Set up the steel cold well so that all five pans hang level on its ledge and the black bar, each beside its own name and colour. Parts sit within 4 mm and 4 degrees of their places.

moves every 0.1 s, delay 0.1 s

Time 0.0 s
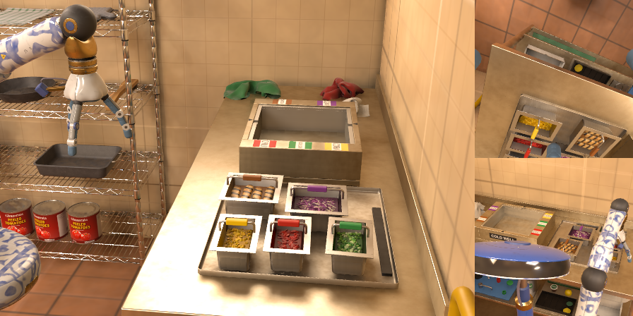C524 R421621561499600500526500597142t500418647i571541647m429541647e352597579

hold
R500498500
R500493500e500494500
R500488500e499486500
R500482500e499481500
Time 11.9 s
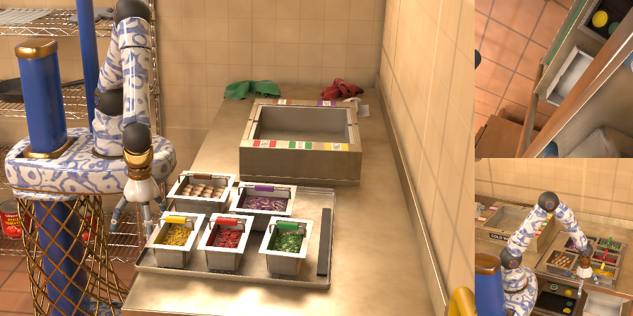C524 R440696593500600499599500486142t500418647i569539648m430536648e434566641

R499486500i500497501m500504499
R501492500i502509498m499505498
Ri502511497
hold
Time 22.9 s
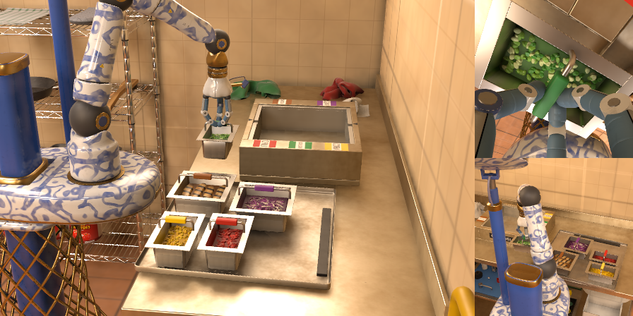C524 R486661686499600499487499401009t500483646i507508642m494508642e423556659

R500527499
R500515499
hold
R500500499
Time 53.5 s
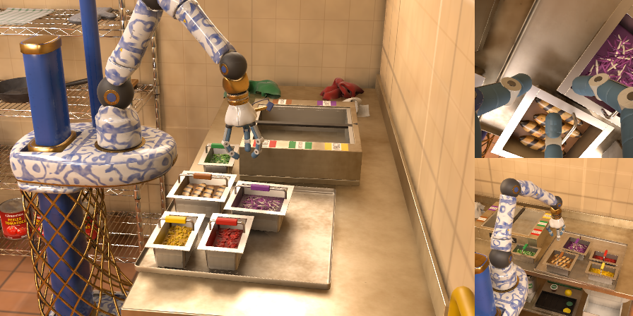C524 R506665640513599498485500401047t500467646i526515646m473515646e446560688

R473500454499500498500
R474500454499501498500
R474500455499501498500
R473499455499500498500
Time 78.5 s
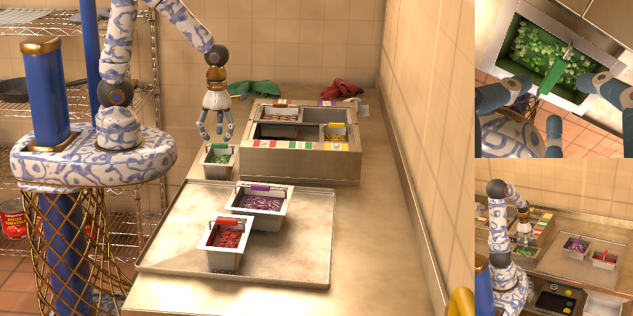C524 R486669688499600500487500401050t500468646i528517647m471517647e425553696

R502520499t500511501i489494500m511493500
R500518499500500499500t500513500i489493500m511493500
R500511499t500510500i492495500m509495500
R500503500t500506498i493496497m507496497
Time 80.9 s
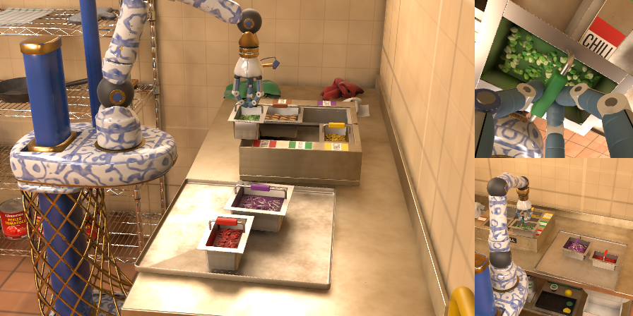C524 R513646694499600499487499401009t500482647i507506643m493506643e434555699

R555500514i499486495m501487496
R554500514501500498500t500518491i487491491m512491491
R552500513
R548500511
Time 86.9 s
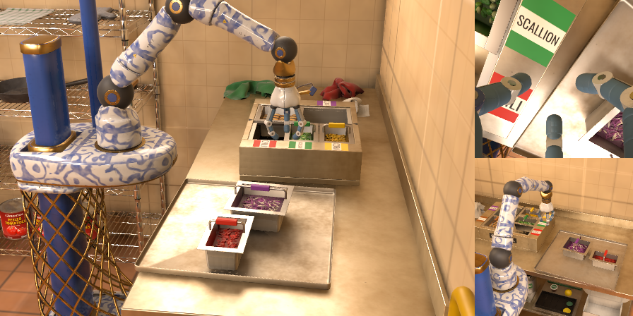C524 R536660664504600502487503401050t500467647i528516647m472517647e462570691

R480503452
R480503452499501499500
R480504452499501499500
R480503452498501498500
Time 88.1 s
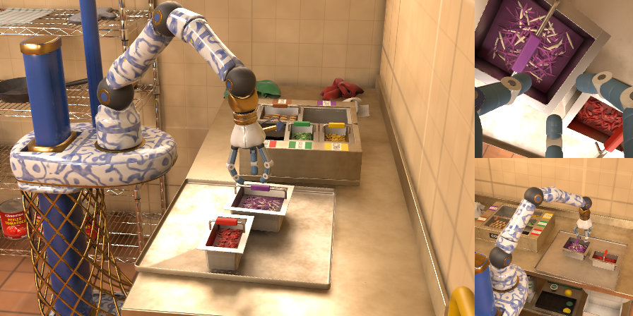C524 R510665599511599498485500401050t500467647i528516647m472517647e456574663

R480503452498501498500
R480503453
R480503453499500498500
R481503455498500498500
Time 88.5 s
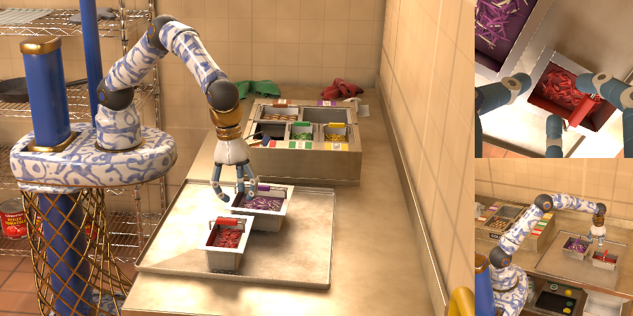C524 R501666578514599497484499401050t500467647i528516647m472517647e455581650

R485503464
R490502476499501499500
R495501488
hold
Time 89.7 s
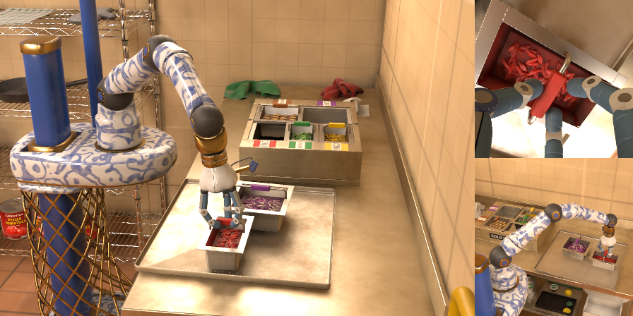C524 R494677565515599497483499401026t500480647i519511647m482510647e453591638

Rt500504498i495497497m505497497
Rt500509494i490493492m511493492
Rt500516491i484489489m518489488
Rm514490491
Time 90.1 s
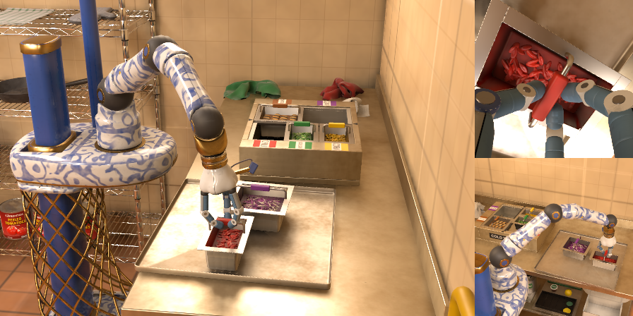C524 R494677565515599497483499401014t500482646i511508643m489508644e453592638

Rt500517492i491490494m509490494
Rt500517492i494490496m505490496
Ri495490496m504489496
R499498501t500517491i495489495m504488495
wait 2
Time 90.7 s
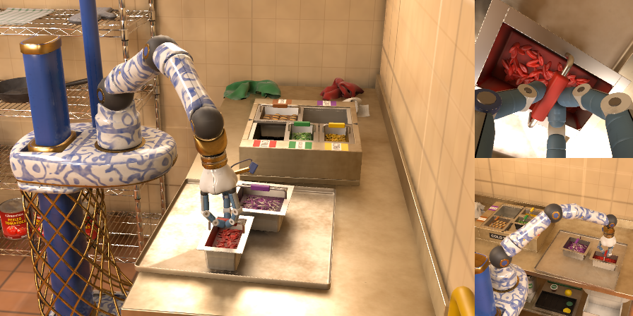C524 R494677565515599497483499401009t500483646i508508642m493507643e453592638

Ri496488495m504488495
hold
R500495500i497487495m503487495
R500487500
R500476501
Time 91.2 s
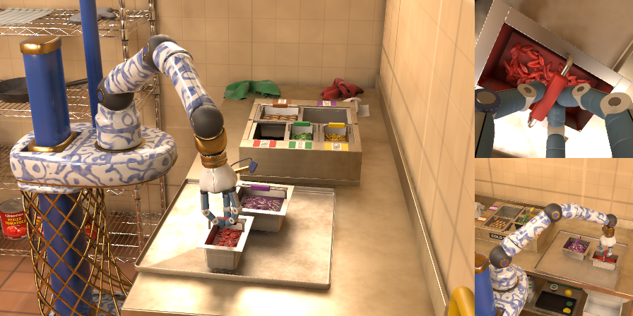C524 R494676565515599497483499401009t500483646i508507642m493507642e453591638

R500465504i498488496m502487496
R502458511
R504455520i499488496m501487496
R506458529
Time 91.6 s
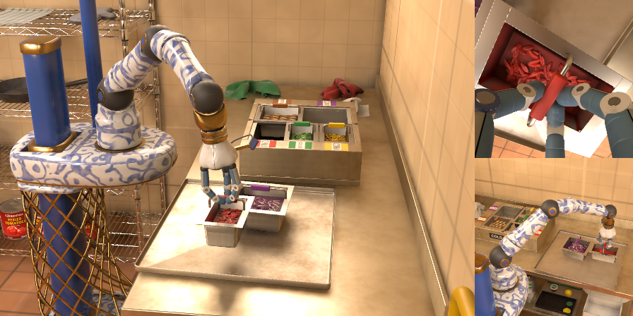C524 R495661568515599497483499401009t500482646i508507642m493506643e451586642

R508466538t500519490i500488497m500487496
R509476545501499500500
R510484548
R511491550
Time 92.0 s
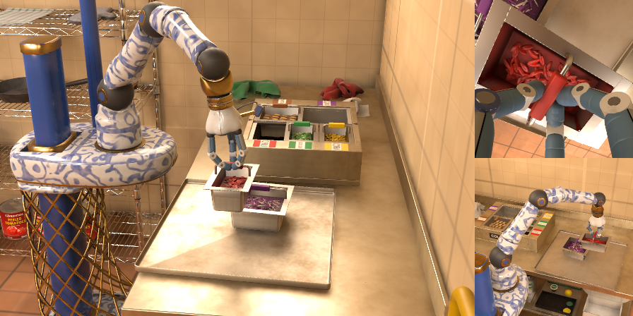C524 R499648585515599497484499401009t500482646i508506643m493506643e449573655

R511496551500499500500
R511498551
R511498551t500520489i501487497m499488497
R512499551
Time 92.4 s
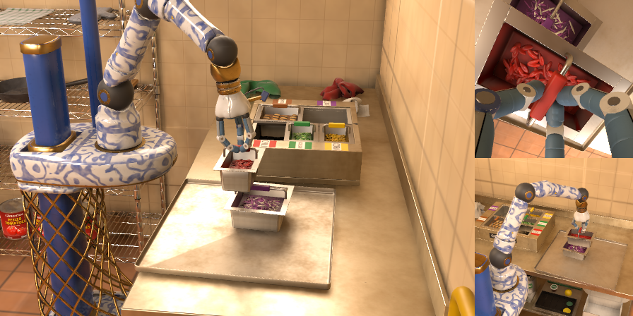C524 R504646611516599496485498401009t500482646i508506643m493506643e443562673

R511499551501499500500
R511499551
R511499551501499500500
R511499551
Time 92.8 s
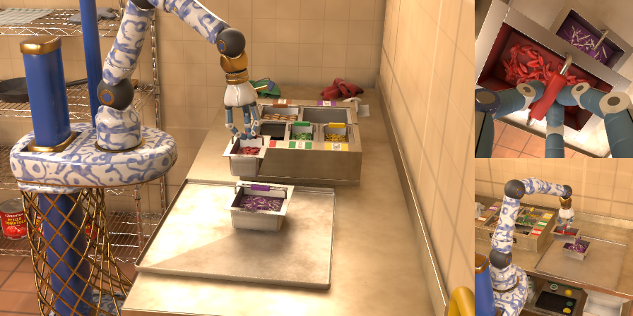C524 R509646631516599496486498401009t500482646i508506643m493506643e439558681

R511499551
R511498551501499500500
R511498550
R511499551
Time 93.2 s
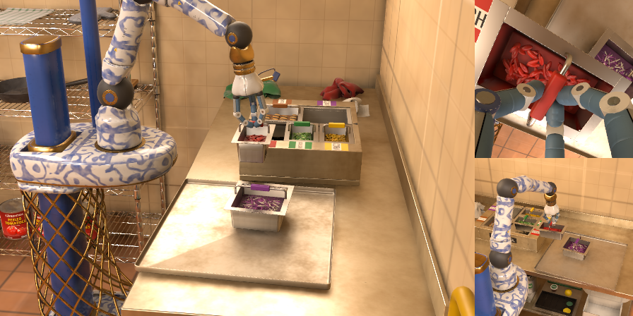C524 R514646654516599497487499401009t500482646i508506643m493506643e435556688

R511499551
R511499551500499500500
R511499550
R511499551501499500500
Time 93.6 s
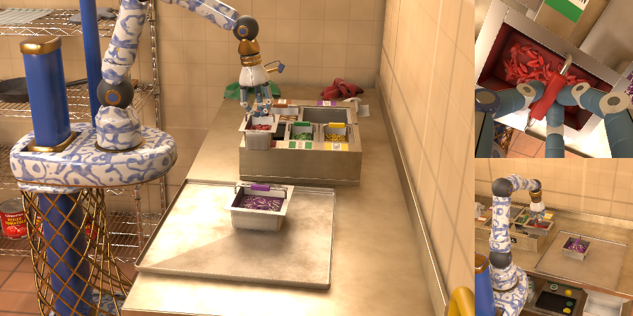C524 R519646676516599496488498401009t500482646i508506643m493506643e434555693

R511498551
R510498549501499499500
R510499544
R508499536
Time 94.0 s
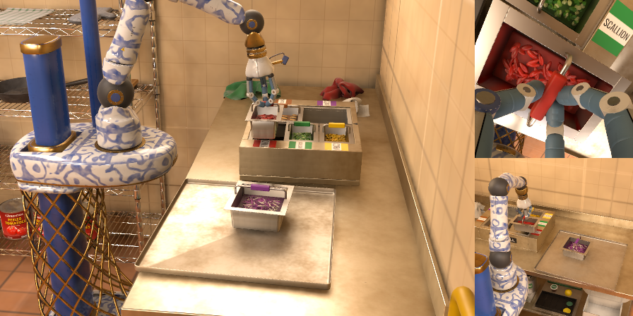C524 R524646698517599497489499401009t500482646i508506643m493506643e436556698

R505499525
R503499514500499500500
R501499505
hold
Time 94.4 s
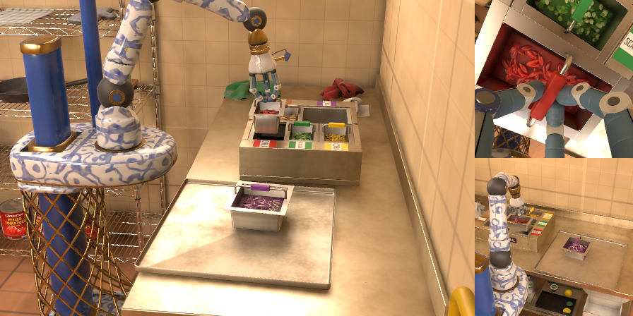C524 R526646708516599497490498401009t500482646i508506643m493506643e439557702

hold
R499498500
hold
R500500499501501500500
R501502497503501500500
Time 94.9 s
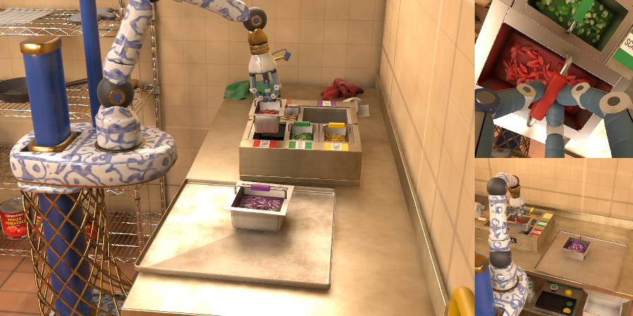C524 R526646708517599497490499401009t500482646i508506643m493506643e439557702

R501509497503501501500
R500519498
R500526499501500500500
R500529500
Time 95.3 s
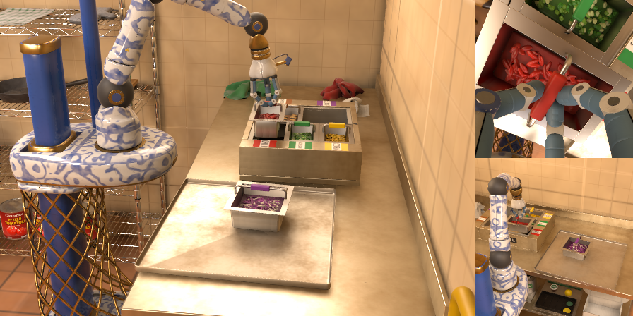C524 R526651707515599500489502401009t500482646i508506643m493506643e441558701

R499526500
R499519500
R499510499
R500503499
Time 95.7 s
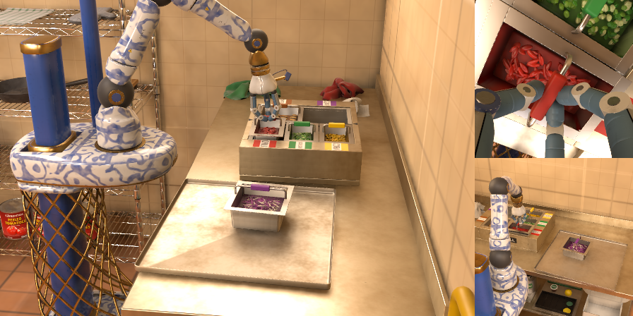C524 R526663707516599500489502401009t500482646i508506643m493506643e445560702

hold
hold
hold
hold
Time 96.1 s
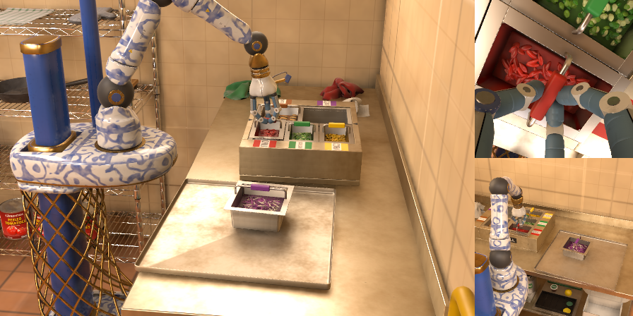C524 R526664707516599501489502401009t500482646i508506643m492506643e446560702

hold
hold
R500499500
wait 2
R499501500
R498504500499500500500
R499504499
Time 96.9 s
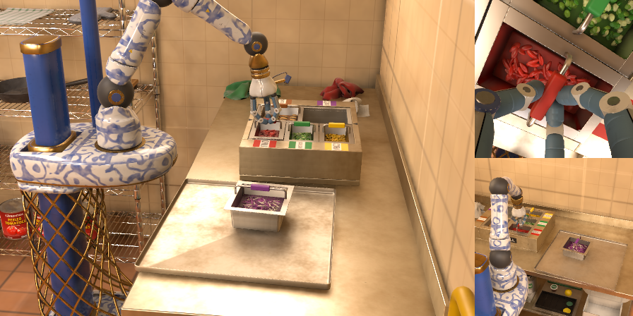C524 R526665707516599500489502401009t500482646i508506643m493506643e446560702

R499504499
hold
hold
hold
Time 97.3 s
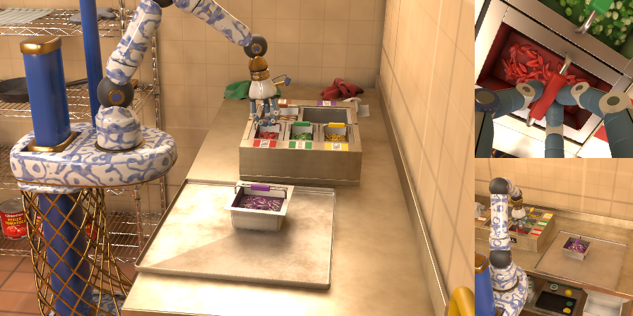C524 R526666707516599500489502401010t500481646i508506643m493505643e447561703

R500500499t500511495i499496499m500496499
Rt500501500i499500500m501500500
Rt500499500i501500500m499500500
Rt500499500i502501500m498500500
Rt500499499i503501500m497501500
Rt500498499i504501500m496501500
Rt500492499i511505502m488506502
Rt500486500i516508503m483509503
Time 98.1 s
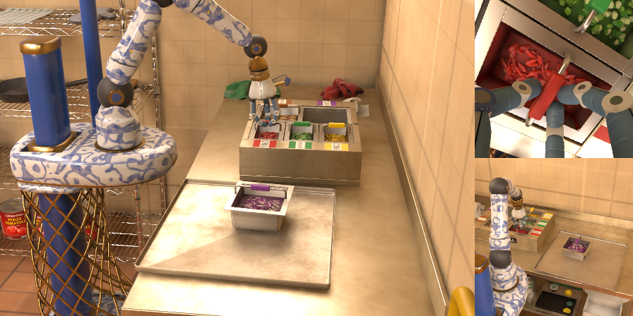C524 R526666707516599500489502401017t500477646i511507643m490507643e447561702

Rt500490500i514508503m485508503
Rt500496500i510506502m490505502
hold
hold
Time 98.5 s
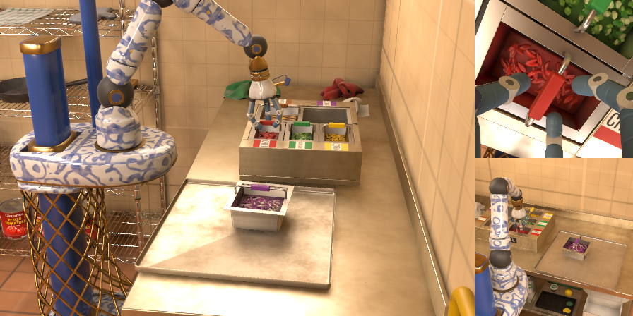C524 R526666707516599500489501401046t500466646i526515646m474515646e447561702

Rm498501500
hold
Ri501500500
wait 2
R500490499
R499481497
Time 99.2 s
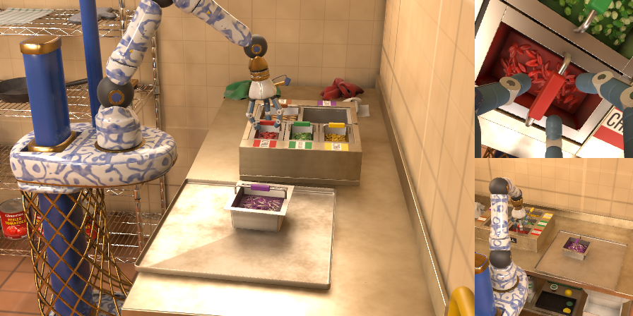C524 R526666707516599500489501401050t500467646i528516647m471517646e447561702

R497479485500500499500
R497480472500501499500
R496487460499501498500
R494494453499501497500
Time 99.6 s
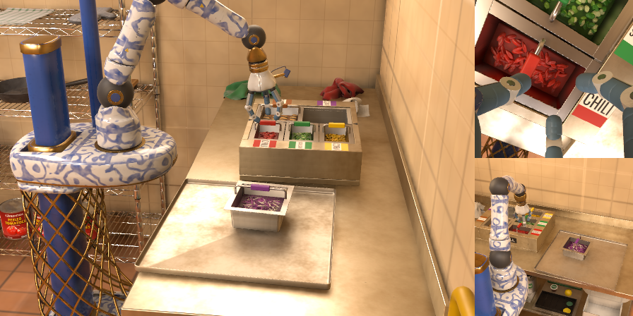C524 R525657698517598500488502401050t500467646i529516647m471517646e442558700

R494498450499502496500
R494499449499502496500
R494500449499501497500
R494500449498502497500
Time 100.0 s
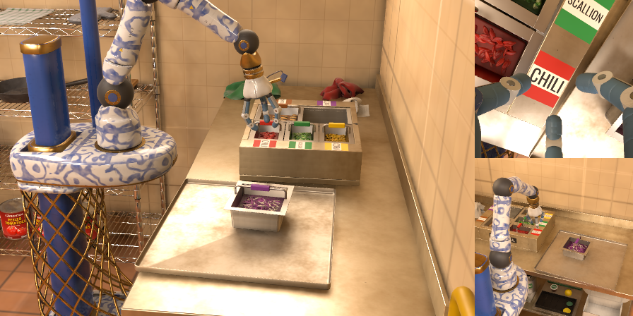C524 R522656676523597498486501401050t500467646i529516647m471517646e438556694

R494500450498502496500
R494500450499501496500
R494500449499501496500
R494500449498502496500
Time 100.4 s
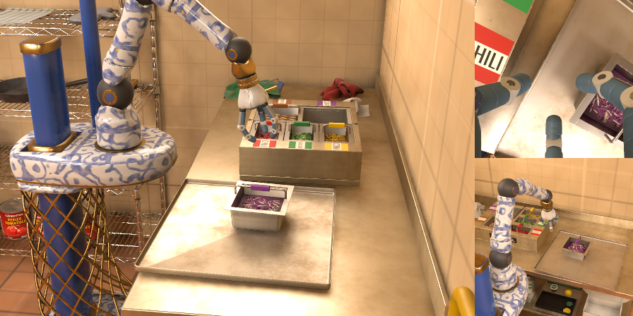C524 R520656654528596496484501401050t500467646i529516647m471517646e437556688

R494500450498502497500
R494501450498502497500
R494504450498502496500
R494508451499501496500
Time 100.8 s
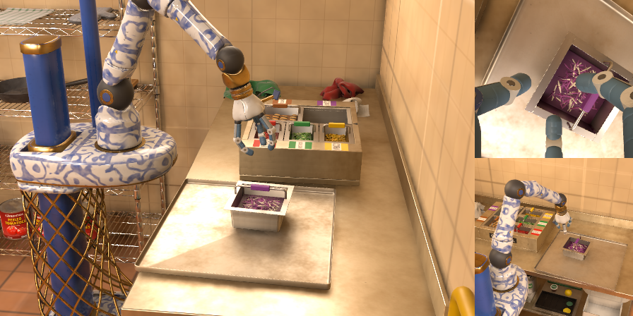C524 R517657628534594493481500402050t500467646i529516647m471517646e440559678

R495515455499501496500
R496522461498502496500
R497524475498502497500
R498521489499501498500
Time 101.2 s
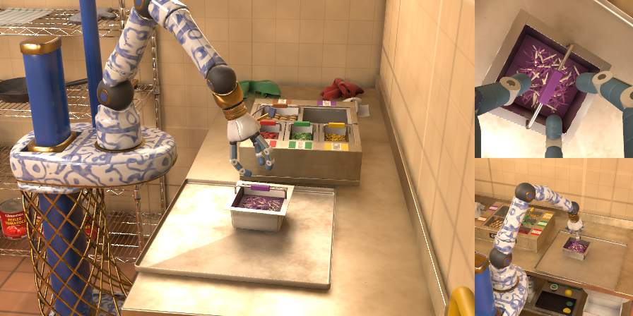C524 R515664612538592491479499402050t500467646i529516647m471517646e444563670

R499512497
R500503500
hold
hold
R500508500499500499500t500505500i495497500m504497500
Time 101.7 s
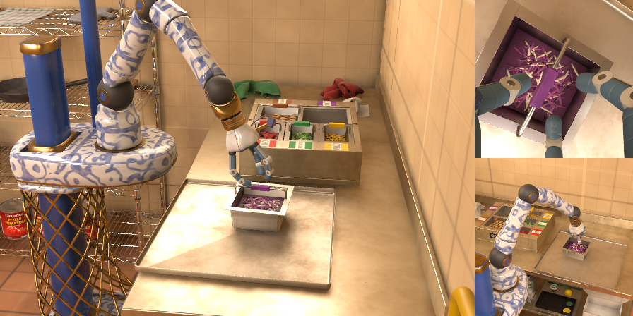C524 R515669611539592491479499402050t500467646i529516647m471517646e445565666

R500517501t500510500i490495500m509495500
R501520500t500511500i490494500m510494500
R501518500t500511500i489494500m510494500
R500510500t500511500i489494500m510494500
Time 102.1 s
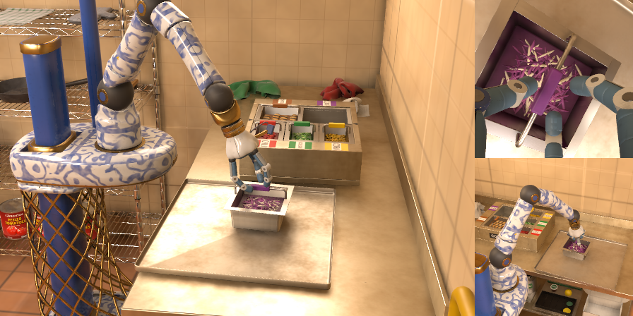C524 R515675611540591490479499402034t500475646i521512647m478513647e446567664

R499503501t500504500i498499499m503498499
Rt500504497i495497496m505497496
Rt500510493i487491490m513492491
Rt500517490i479487485m521488486
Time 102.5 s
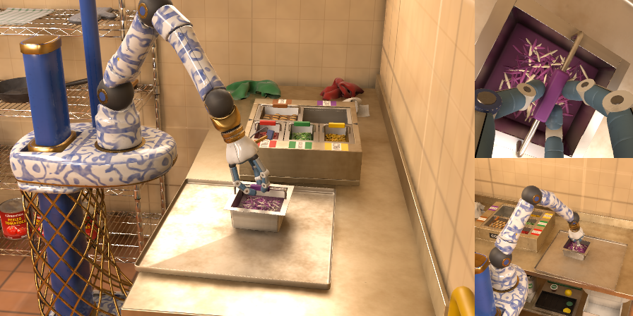C524 R515678611540591490479499402019t500481647i514509646m485509646e447568663

R500499500i483488488m517489489
R500497500t500519491i489488493m510489493
R500491500t500519490i491488493
R500481500m508488494
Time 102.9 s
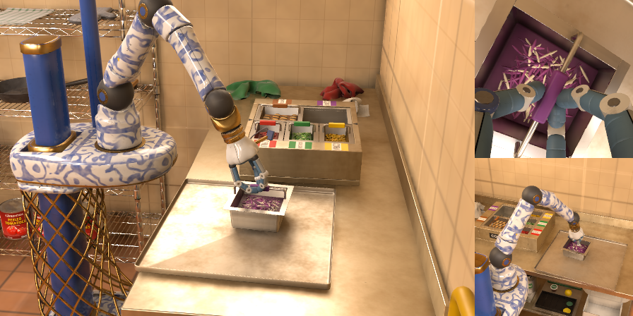C524 R515678611540591490479499402008t500482645i506507642m494507641e447568663

R499468500t500520489i492487492m509488493
R499456501
R501449506
R504447512i493486493m508487493
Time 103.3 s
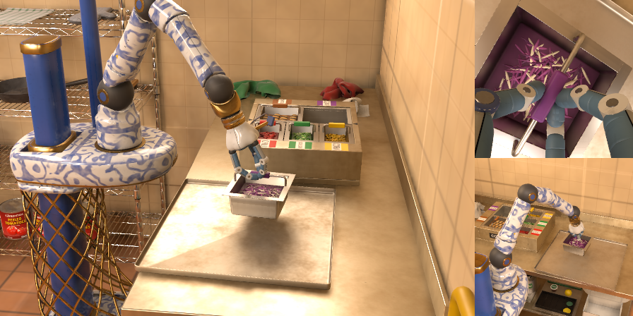C524 R515665611540591490479499402008t500482645i506507642m493506642e444564668

R508451521
R512457530
R517467539i494486493m506487493
R519477544501499499500
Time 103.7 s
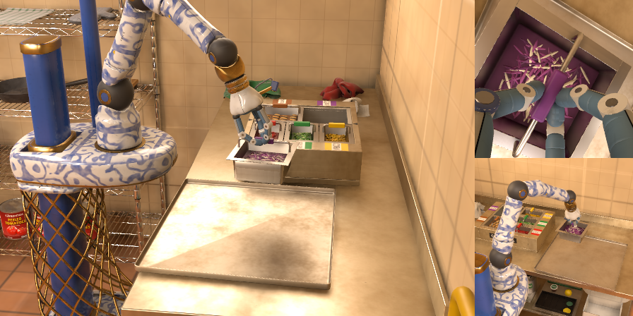C524 R519644620540591490479498402008t500482646i506506643m493506643e437558678

R521486547
R521493549500499500500i495485493m505487493
R521496550500499500500
R521498550501499500500
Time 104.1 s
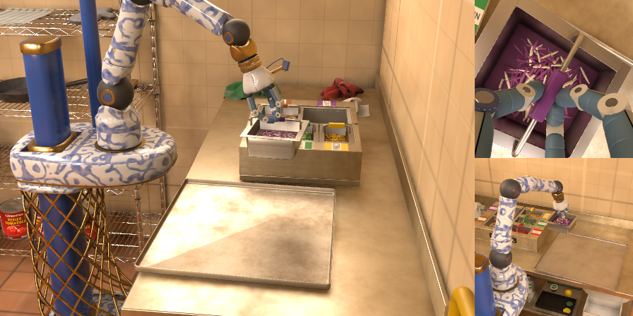C524 R528638640540591490480498402008t500482646i506506643m493505642e435556685

R521499550501498500500t500521488i496485494m504487494
R522499550
R522498550i497485494
R521498550501499500500
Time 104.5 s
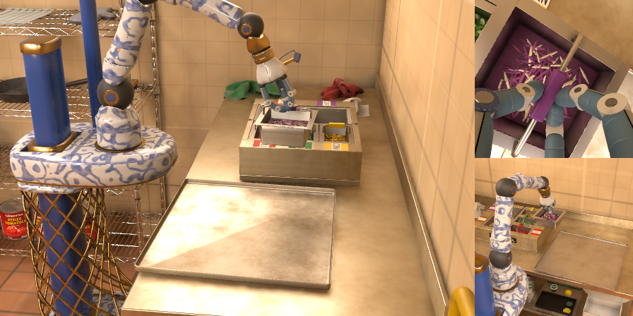C524 R539638665540591491482499402008t500481646i506506643m493505642e439557693

R520498549i498485495m503487495
R521498549500498499500
R521498549
R521498550t500522487i499485494m502486495
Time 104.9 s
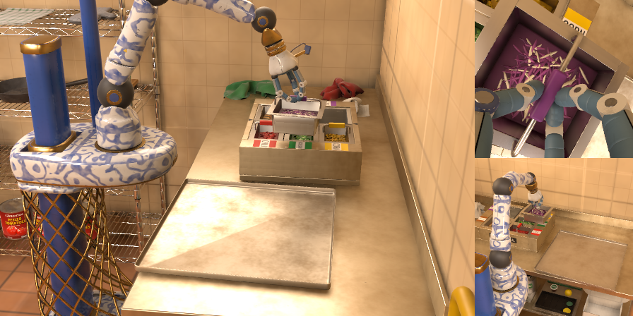C524 R548638685540591492483499401008t500481646i506505643m493505643e444559697

R521498550501499500500
R521498549
R521498549500499499500
R521498550500498499500
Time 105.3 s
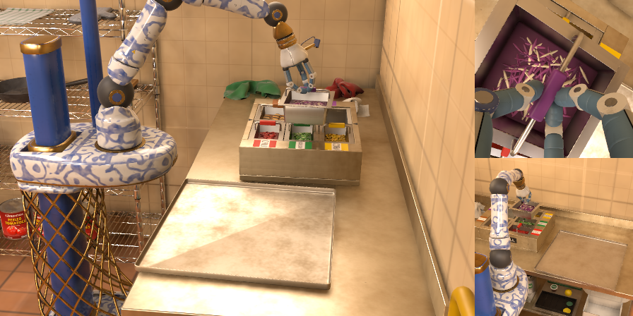C524 R558638710540591492484499401008t500481646i506505643m492504643e454566708

R521498550
R521498549501499499500
R520499548501499499500
R519501545
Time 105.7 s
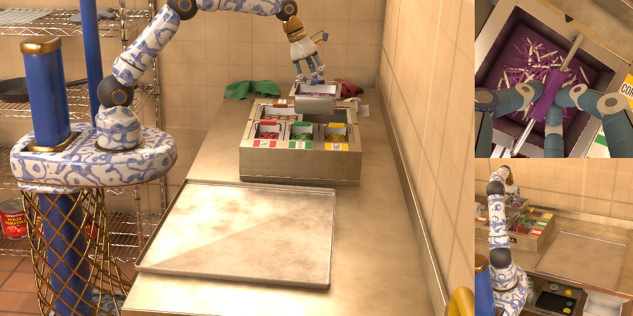C524 R567638729540591493486499401008t500481646i506505643m492504643e462574715

R516508537500499499500
R513514526499498498500t500523486i499486495
R507516514
R503515505500500498500
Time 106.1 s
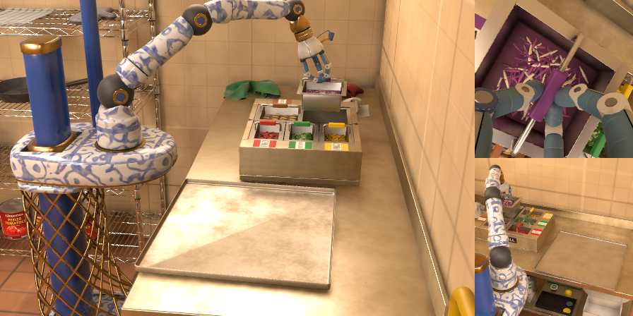C524 R575643746541591493488498401008t500481646i506505643m492504643e472588724

R500508500
R499501499
hold
hold
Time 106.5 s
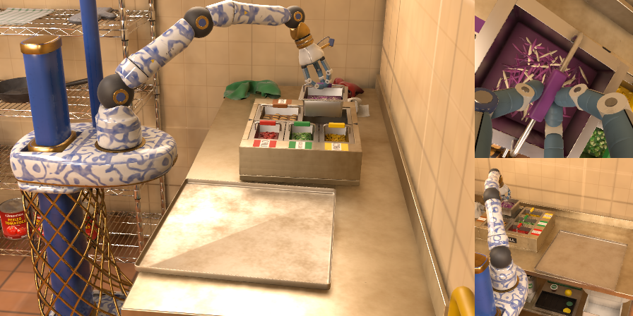C524 R575647747542590493487498401008t500481645i506505643m492504643e471588725

R501499499500498501500
R503503498500496501500
R504511498501496501500
R504518498
